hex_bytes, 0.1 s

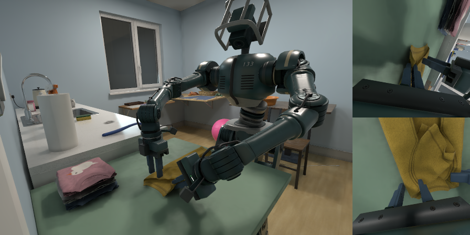R -89 320 546, 3 100 -2, 70 -4 -72, 36. L -12 319 471, -55 61 57, -42 -79 44, 4. Base. Camera 1182, -1 23 97, 100 5 0

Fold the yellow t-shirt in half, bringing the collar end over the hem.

803804815800800800AC0800800800800800800F2C800800800
